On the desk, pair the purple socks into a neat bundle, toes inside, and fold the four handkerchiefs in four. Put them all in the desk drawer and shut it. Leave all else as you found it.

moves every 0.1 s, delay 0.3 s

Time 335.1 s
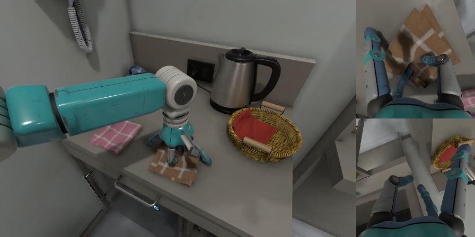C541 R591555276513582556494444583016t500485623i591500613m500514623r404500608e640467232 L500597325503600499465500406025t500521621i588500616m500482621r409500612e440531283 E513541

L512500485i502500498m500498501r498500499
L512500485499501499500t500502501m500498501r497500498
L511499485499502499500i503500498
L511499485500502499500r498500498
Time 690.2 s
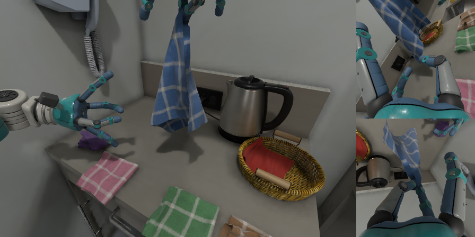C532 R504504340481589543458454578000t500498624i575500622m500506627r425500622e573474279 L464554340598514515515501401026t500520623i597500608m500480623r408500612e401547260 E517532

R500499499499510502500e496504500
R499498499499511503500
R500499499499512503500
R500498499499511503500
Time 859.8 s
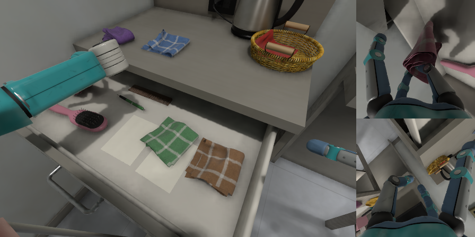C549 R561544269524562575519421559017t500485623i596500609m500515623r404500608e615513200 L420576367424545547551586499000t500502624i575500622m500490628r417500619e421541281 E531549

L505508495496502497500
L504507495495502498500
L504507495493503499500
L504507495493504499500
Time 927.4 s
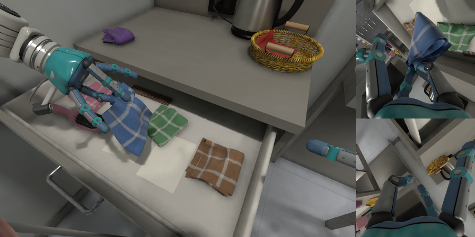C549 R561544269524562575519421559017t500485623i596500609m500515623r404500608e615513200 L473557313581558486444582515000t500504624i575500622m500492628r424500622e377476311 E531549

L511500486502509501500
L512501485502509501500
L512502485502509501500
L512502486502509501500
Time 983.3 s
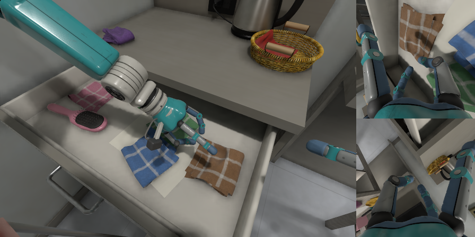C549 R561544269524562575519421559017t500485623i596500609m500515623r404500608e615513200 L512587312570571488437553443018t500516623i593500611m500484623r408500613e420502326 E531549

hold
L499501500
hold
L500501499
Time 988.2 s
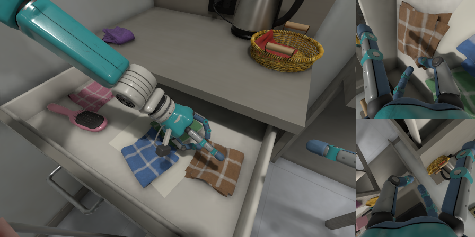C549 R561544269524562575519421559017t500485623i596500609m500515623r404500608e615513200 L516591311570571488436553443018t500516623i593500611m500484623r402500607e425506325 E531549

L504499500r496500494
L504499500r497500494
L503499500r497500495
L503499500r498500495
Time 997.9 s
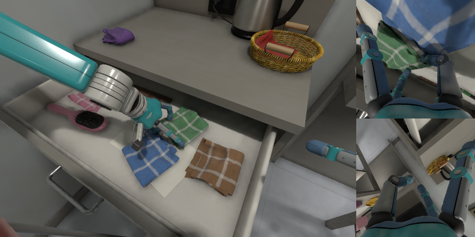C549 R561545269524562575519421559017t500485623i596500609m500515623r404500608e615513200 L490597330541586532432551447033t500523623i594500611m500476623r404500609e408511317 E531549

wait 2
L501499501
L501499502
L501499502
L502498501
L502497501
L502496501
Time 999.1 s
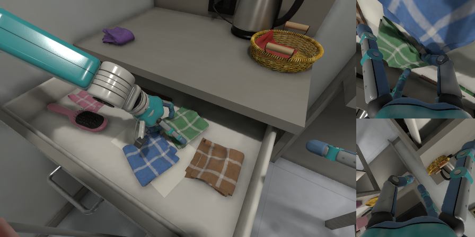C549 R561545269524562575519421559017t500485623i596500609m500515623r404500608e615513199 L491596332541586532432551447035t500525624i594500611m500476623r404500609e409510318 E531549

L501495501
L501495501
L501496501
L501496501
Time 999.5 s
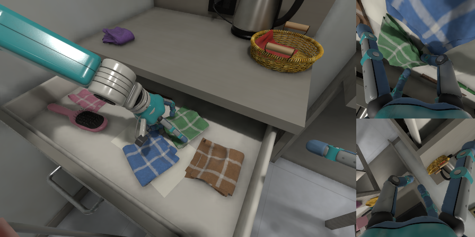C549 R561545269524562575519421559017t500485623i596500609m500515623r404500608e615513199 L492595332541586532432551447034t500524624i594500611m500476623r404500609e409510318 E531549

L501496501
L501496500
L500496500
L500496501
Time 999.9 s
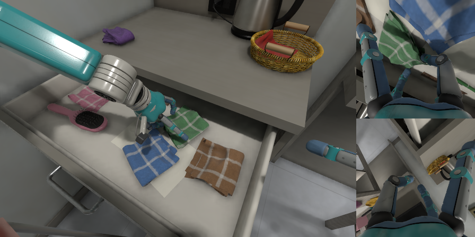C549 R561545269524562575519421559017t500485623i596500609m500515623r404500608e615513199 L492593333541586532432552447034t500524624i594500611m500476623r404500609e409509319 E531549

L501496501
L501495501
L501495501
L500496501
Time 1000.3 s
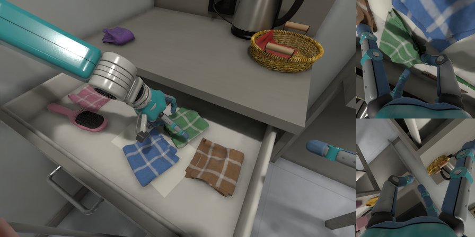C549 R561545269524562575519421559017t500485623i596500609m500515623r404500608e615513199 L492592333541586532432552447034t500524624i594500611m500476623r404500609e409508319 E531549

L500496500
hold
L500498500
L500498500
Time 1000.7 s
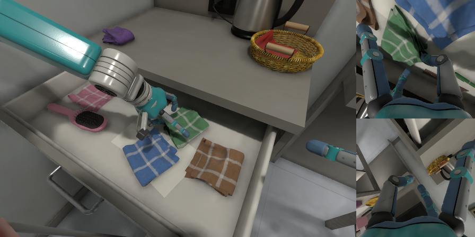C549 R561545269524562575519421559017t500485623i596500609m500515623r404500608e615513199 L493591334541586532432552447034t500524624i594500611m500476623r404500609e409507320 E531549

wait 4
L500500499
L499501498
L498501498499499500500
L498502498
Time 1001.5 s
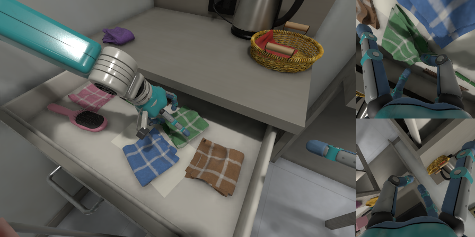C549 R561545269524562575519421559017t500485623i596500609m500515623r404500608e615513199 L493590334541586532432552447034t500524624i594500611m500476623r404500609e409507320 E531549

L498502499500500501500
L498502498
L498502498499500501500e502498502
L498502498
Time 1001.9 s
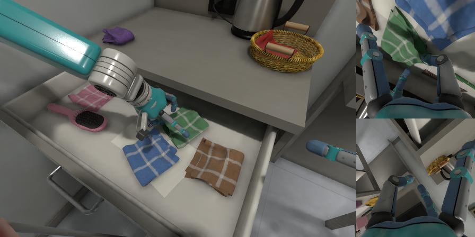C549 R561545269524562575519421559017t500485623i596500609m500515623r404500608e615513199 L493591333540586531433551446034t500524624i594500611m500476623r404500609e409508320 E531549

L498501498
L497502497499500501500
L497501497
L498501497
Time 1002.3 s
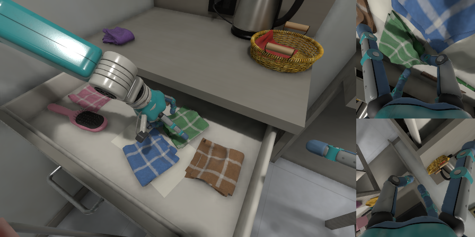C549 R561545269524561575519421559017t500485623i596500609m500515623r404500608e615513199 L492593333539587531432550446034t500524624i594500611m500476623r404500609e410507320 E531549

L497502497
L497501497
L498501498
L499502499
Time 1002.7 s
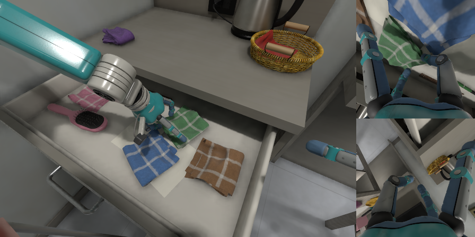C549 R561545269524562575519421559017t500485623i596500609m500515623r404500608e615513199 L491594331538587530432549446034t500524624i594500611m500476623r404500609e409508320 E531549

L499503499
L500503499
L500502500
L500502500
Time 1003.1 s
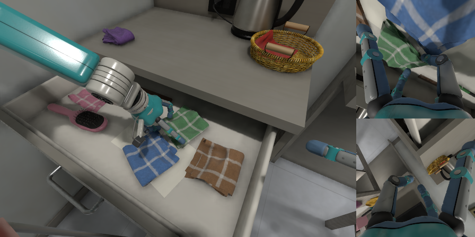C549 R561545269524562575519421559017t500485623i596500609m500515623r404500608e615513199 L490595331538587530432549446034t500524624i594500611m500476623r404500609e409509319 E531549

L500502500
L500499500
hold
hold
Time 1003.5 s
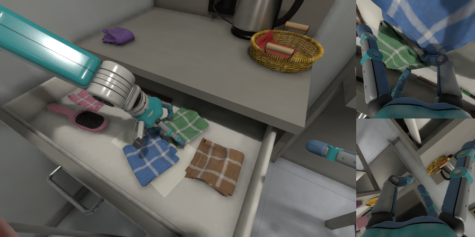C549 R561545269524562575519421559017t500485623i596500609m500515623r404500608e615513199 L490597331538587530432549446033t500523623i594500611m500476623r404500609e409510318 E531549

Lt500501500
hold
Lt500501500
Lt500501500
hold
L500498500t500501500
L501498501
L501498502501501500500
L501499502i503500497
L501499502
L502499502
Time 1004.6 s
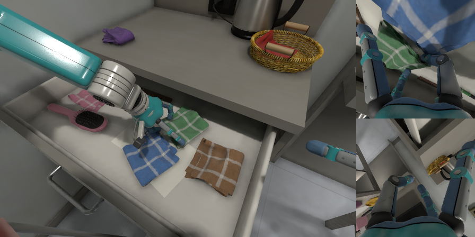C549 R561545269524562575519421559017t500485623i596500609m500515623r404500608e615513199 L490597331538587530432549446034t500524623i594500611m500476623r404500609e409510319 E531549

L502499502
L501499503
L501499503
L502499502t500499500
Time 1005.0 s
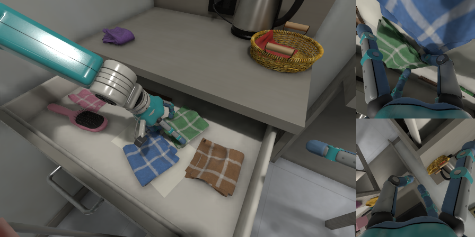C549 R561545269524562575519421559017t500485623i596500609m500515623r404500608e615513199 L491597332539587530431549447034t500524623i594500611m500476623r404500609e410509319 E531549

L502498502
L502498503
hold
L501499501
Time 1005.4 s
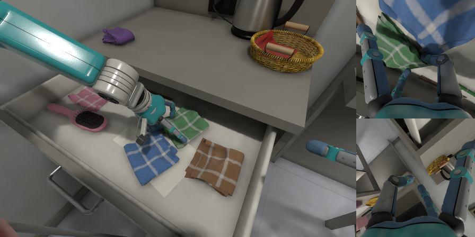C549 R561545269524562575519421559017t500485623i596500609m500515623r404500608e615513199 L492597333539587530431549446034t500524623i594500611m500476623r404500609e411509319 E531549

L501499501
hold
L500499500
hold
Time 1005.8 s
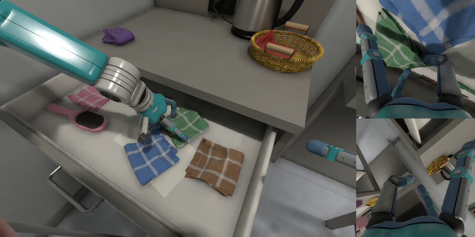C549 R561545269524562575519421559017t500485623i596500609m500515623r404500608e615513199 L492597334539587530431549447033t500523623i594500611m500476623r404500609e412509320 E531549

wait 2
L500498500
L501498501
L501498502
L501498501
L501497501
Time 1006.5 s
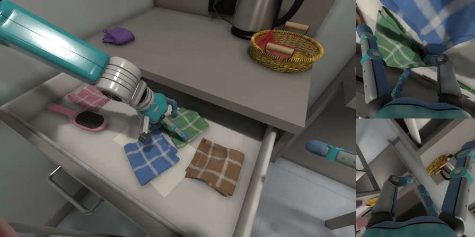C549 R561545269524562575519421559017t500485623i596500609m500515623r404500608e615513199 L493597335539587530431549447033t500523623i594500611m500476623r404500609e412509320 E531549

L501496502501500499500
L501496502
L501497501
L501496501500500499500
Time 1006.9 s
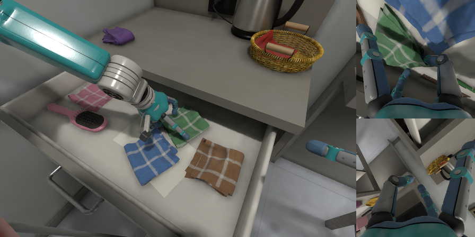C549 R561545269524562575519421559017t500485623i596500609m500515623r404500608e615513199 L493596335539587530431549447033t500523623i594500611m500476623r404500609e412509320 E531549

L501496501501500499500
L500496501501500499500
L500496500501500499500
L500495500501500499500
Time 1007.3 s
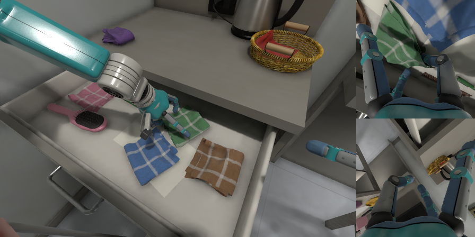C549 R561545269524562575519421559017t500485623i596500609m500515623r404500608e615513199 L494595336540586531432551447033t500523623i594500611m500476623r404500609e412509320 E531549

L501495500
L501495500501500499500
L500496500
L499496499500500499500
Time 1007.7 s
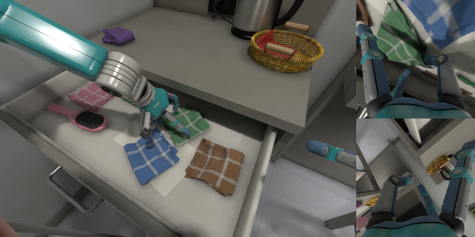C549 R561545269524562575519421559017t500485623i596500609m500515623r404500608e615513199 L494593337541585532433552448033t500523623i594500611m500476623r404500609e411508320 E531549

L500496499501500499500
L500496500501500499500
L501495500
L500495500501500499500
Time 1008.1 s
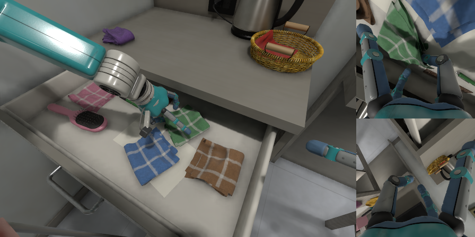C549 R561545269524562575519421559017t500485623i596500609m500515623r404500608e615513199 L494592337542584533433554448033t500523623i594500611m500476623r404500609e410508320 E531549

L500496499
L499497499
L500497500500500499500
hold
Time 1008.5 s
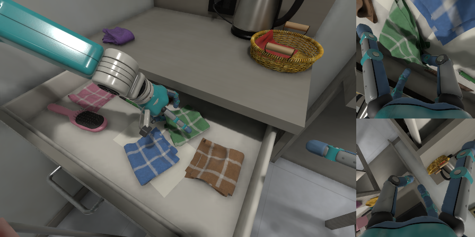C549 R561545269524562575519421559017t500485623i596500609m500515623r404500608e615513199 L494591337543583534434555449033t500523623i594500611m500476623r404500609e409508320 E531549

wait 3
L499499499
L498500498500500501500
L498500498
L498500497499500501500
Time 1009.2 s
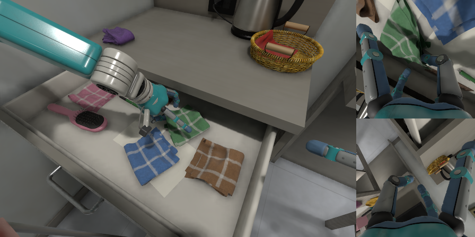C549 R561545269524562575519421559017t500485623i596500609m500515623r404500608e615513199 L494590337544583534434556449033t500523623i594500611m500476623r404500609e409508320 E531549

L498500496
L498500497499499501500
L497501497
L498501496500500501500
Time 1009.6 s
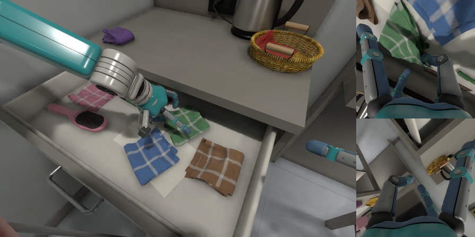C549 R561545269524562575519421559017t500485623i596500609m500515623r404500608e615513199 L494591336543584533434554449033t500523623i594500611m500476623r404500609e409508319 E531549

L498501496499501502500
L498501496
L498501497499501501500
L498502496499502501500
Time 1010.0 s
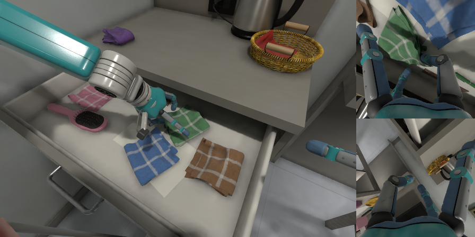C549 R561545269524562575519421559017t500485623i596500609m500515623r404500608e615513199 L493592335542585533433553448033t500523623i594500611m500476623r404500609e409508319 E531549

L499502496499502501500
L499502497499501501500
L500502498499501502500
L500502499
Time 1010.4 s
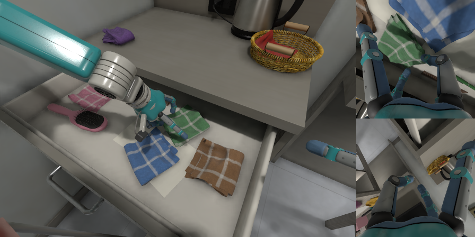C549 R561545269524562575519421559017t500485623i596500609m500515623r404500608e615513199 L492593333540586531431551448033t500523623i594500611m500476623r404500609e409508320 E531549

L500503499
L500504498
L500503499
L500502499
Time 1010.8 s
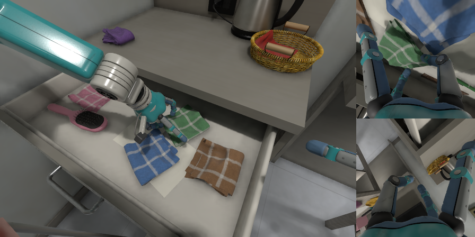C549 R561545269524562575519421559017t500485623i596500609m500515623r404500608e615513199 L492594332539587529429549449033t500523623i594500611m500476623r404500609e410508320 E531549

L500501500
L501500500
L502499501
L503498502
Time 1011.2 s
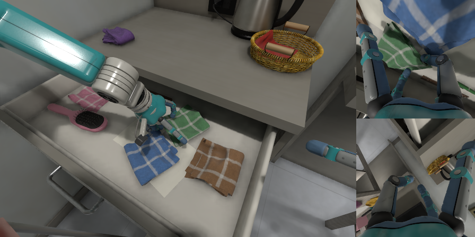C549 R561545269524562575519421559017t500485623i596500609m500515623r404500608e615513199 L492596332539588529429548449033t500523623i594500611m500476623r404500609e411509319 E531549

L503498503
L503499503e505497504
L503499503
L504499503
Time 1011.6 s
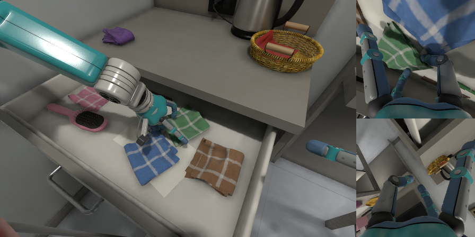C549 R561545269524562575519421559017t500485623i596500609m500515623r404500608e615513199 L493596332539587529429548449033t500523623i594500611m500476623r404500609e411510319 E531549

L503499502
L502499501
hold
hold
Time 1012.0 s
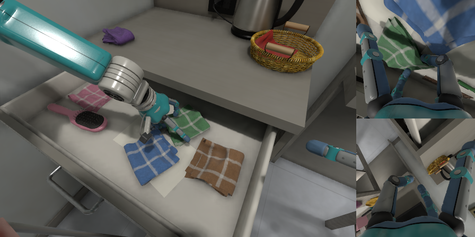C549 R561545269524562575519421559017t500485623i596500609m500515623r404500608e615513199 L494596334539588529429548448033t500523623i594500611m500476623r404500609e413509321 E531549

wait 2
L500499500
hold
L500500500
hold
L500500499
Lt500501500
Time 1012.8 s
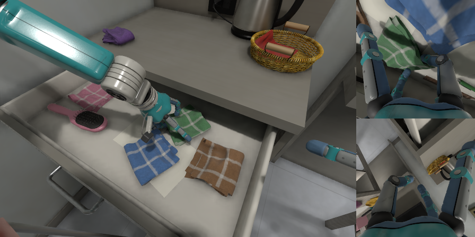C549 R561545269524562575519421559017t500485623i596500609m500515623r404500608e615513199 L495597334539587529429548448033t500523623i594500611m500476623r404500609e414509321 E531549

L500500500
hold
L500499500t500502501
hold
hold
Lt500502501
Lt500503501
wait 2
L499499500r499500499
L498499500t500503501
L497500500
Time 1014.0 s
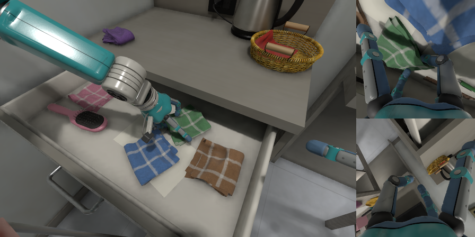C549 R561545269524562575519421559017t500485623i596500609m500515623r404500608e615513200 L495597334539588529429548448033t500523623i594500611m500476623r404500609e415509321 E531549

L497500500t500503501
L496500501
L496500501
L495500501
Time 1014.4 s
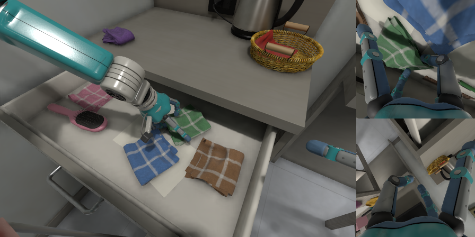C549 R561545269524562575519421559017t500485623i596500609m500515623r404500608e615513200 L494597335539587529429548448033t500523623i594500611m500476623r405500610e414509321 E531549

L495500501
L495500501
L495500501t500504501
L495500501500501499500t500505502
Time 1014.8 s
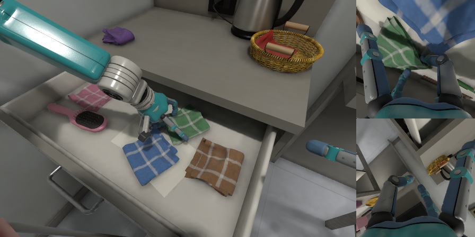C549 R561545269524561575519421559017t500485623i596500609m500515623r404500608e615513200 L493597335539588529429548448033t500523623i594500611m500476623r405500610e413508321 E531549

L496500500
L495500500500500500500
L495500501
L495500501t500506502
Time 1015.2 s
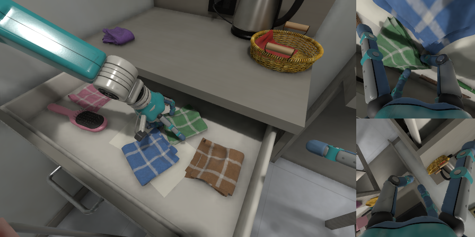C549 R561545269524562575519421559017t500485623i596500609m500515623r404500608e615513200 L491597336540587528429549449033t500523623i594500611m500476623r405500610e411508321 E531549

L495500500
L495500500
L495500500
L496500500
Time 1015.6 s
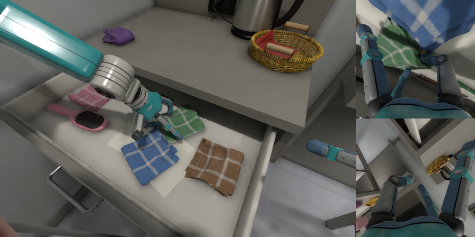C549 R561545269524561575519421559017t500485623i596500609m500515623r404500608e615513200 L489597336540587528429549449033t500523623i594500611m500476623r405500610e410507320 E531549

L497501500
hold
L498500500
hold
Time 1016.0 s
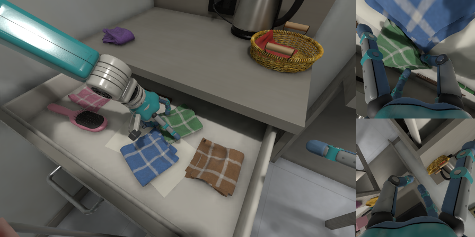C549 R561545269524561575519421559017t500485623i596500609m500515623r404500608e615513200 L488597336540587528429549449033t500523623i594500611m500476623r405500610e408507320 E531549

Lt500506501
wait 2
L499499499
L498498498t500505502
L497496498
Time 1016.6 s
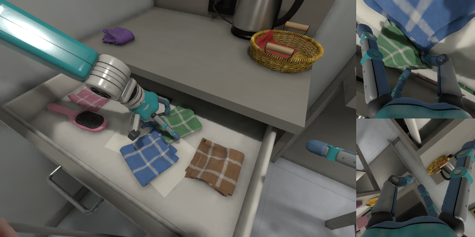C549 R561545269524561575519421559017t500485623i596500609m500515623r404500608e615513200 L487597336540587528429549449034t500524623i594500611m500476623r405500610e408506320 E531549

L498493498501499499500
L500490498t500502501
L502488498t500497499
L504489498t500495498
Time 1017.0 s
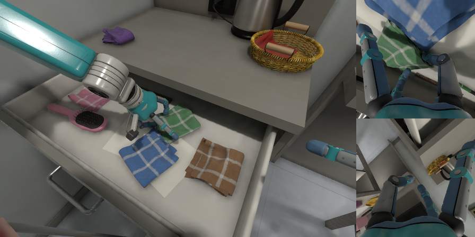C549 R561545269524562575519421559017t500485623i596500609m500515623r404500608e615513199 L486596335540587528429549449038t500528624i594500611m500476623r405500610e407506320 E531549

L505490497
L505492497
L506495497t500499500
L508498497
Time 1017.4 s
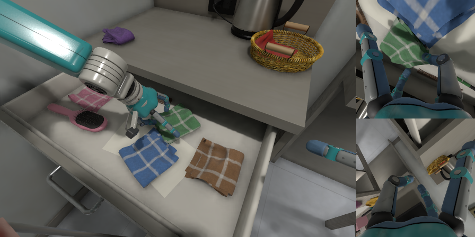C549 R561545269524562575519421559017t500485623i596500609m500515623r404500608e615513200 L487592334540587529430550449035t500525623i594500611m500476623r405500610e406505320 E531549

L509499497
L511499497
L512499498
L511499499
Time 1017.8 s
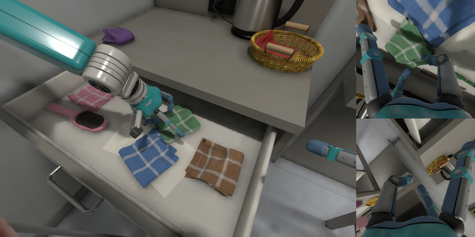C549 R561545269524562575519421559017t500485623i596500609m500515623r404500608e615513200 L490590333540587529430550449034t500524623i594500611m500476623r405500610e407505321 E531549

L510500500
L509500500
L508500500e509501503
L506502501
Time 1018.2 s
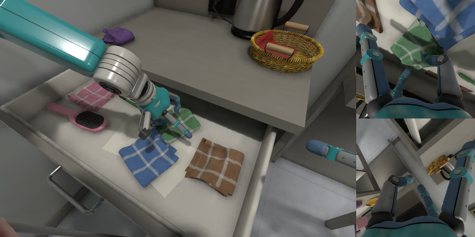C549 R561545269524562575519421559017t500485623i596500609m500515623r404500608e615513199 L495590333540587529430550449034t500524623i594500611m500476623r405500610e411507321 E531549

L504505501
L503505500
L501505500
hold
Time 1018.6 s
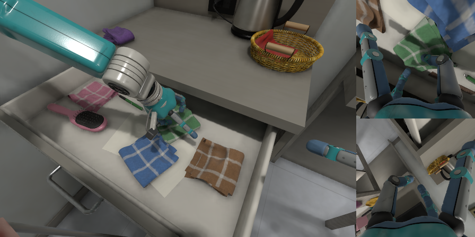C549 R561544269524562575519421559017t500485623i596500609m500515623r404500608e615513200 L499592333540587529430550449034t500524623i594500611m500476623r405500610e415508322 E531549

L500500500
hold
hold
hold
